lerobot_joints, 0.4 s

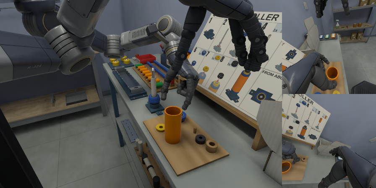R joints -65 82 50 100 -70 -98 -24, 491 -58 307, 0 0 -100, 100 0 0, 96, tips 15 -12 123, 21 106 124, 4 106 125, -13 107 122, -28 104 102. L joints 50 64 -75 94 94 -72 -2, 453 85 148, -34 -32 -88, -67 74 -1, 40, tips 15 -9 124, 15 -85 126, 7 -44 74, -10 -41 66, -21 -39 60. Torso joints 602. Base. Camera 379 -351 412, -4 88 -48, 100 1 -7
{"right_j1.pos": -64.5, "right_j2.pos": 82.1, "right_j3.pos": 49.6, "right_j4.pos": 100.1, "right_j5.pos": -69.5, "right_j6.pos": -98.0, "right_j7.pos": -23.9, "right_grip.pos": 100, "right_thumb_x.pos": 14.9, "right_thumb_y.pos": -12.0, "right_thumb_z.pos": 123.1, "right_index_x.pos": 21.1, "right_index_y.pos": 105.6, "right_index_z.pos": 124.2, "right_middle_x.pos": 3.9, "right_middle_y.pos": 106.3, "right_middle_z.pos": 125.3, "right_ring_x.pos": -12.6, "right_ring_y.pos": 106.7, "right_ring_z.pos": 121.6, "right_little_x.pos": -28.1, "right_little_y.pos": 104.4, "right_little_z.pos": 102.2, "left_j1.pos": 50.5, "left_j2.pos": 63.7, "left_j3.pos": -74.6, "left_j4.pos": 94.4, "left_j5.pos": 94.5, "left_j6.pos": -71.7, "left_j7.pos": -2.3, "left_grip.pos": 42, "left_thumb_x.pos": 15.1, "left_thumb_y.pos": -8.9, "left_thumb_z.pos": 124.3, "left_index_x.pos": 14.9, "left_index_y.pos": -84.9, "left_index_z.pos": 125.6, "left_middle_x.pos": 6.6, "left_middle_y.pos": -43.5, "left_middle_z.pos": 73.8, "left_ring_x.pos": -9.9, "left_ring_y.pos": -40.5, "left_ring_z.pos": 65.6, "left_little_x.pos": -21.0, "left_little_y.pos": -39.4, "left_little_z.pos": 59.5, "t1.pos": 601.7, "forward.pos": 0.0, "left.pos": 0.0, "turn_left.pos": 0.0}

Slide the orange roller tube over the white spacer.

{"right_j1.pos": -64.5, "right_j2.pos": 82.1, "right_j3.pos": 49.6, "right_j4.pos": 100.1, "right_j5.pos": -69.5, "right_j6.pos": -98.0, "right_j7.pos": -23.9, "right_grip.pos": 100, "right_thumb_x.pos": 14.9, "right_thumb_y.pos": -12.0, "right_thumb_z.pos": 123.1, "right_index_x.pos": 21.1, "right_index_y.pos": 105.6, "right_index_z.pos": 124.3, "right_middle_x.pos": 3.9, "right_middle_y.pos": 106.3, "right_middle_z.pos": 125.3, "right_ring_x.pos": -12.6, "right_ring_y.pos": 106.7, "right_ring_z.pos": 121.6, "right_little_x.pos": -28.2, "right_little_y.pos": 104.3, "right_little_z.pos": 102.2, "left_j1.pos": 50.0, "left_j2.pos": 63.5, "left_j3.pos": -74.9, "left_j4.pos": 95.7, "left_j5.pos": 93.0, "left_j6.pos": -70.6, "left_j7.pos": 0.3, "left_grip.pos": 42, "left_thumb_x.pos": 15.1, "left_thumb_y.pos": -8.9, "left_thumb_z.pos": 124.3, "left_index_x.pos": 14.9, "left_index_y.pos": -85.1, "left_index_z.pos": 125.6, "left_middle_x.pos": 6.6, "left_middle_y.pos": -43.6, "left_middle_z.pos": 73.8, "left_ring_x.pos": -9.9, "left_ring_y.pos": -40.5, "left_ring_z.pos": 65.6, "left_little_x.pos": -21.4, "left_little_y.pos": -39.5, "left_little_z.pos": 58.9, "t1.pos": 601.6, "forward.pos": 0.1, "left.pos": 0.1, "turn_left.pos": 0.0}
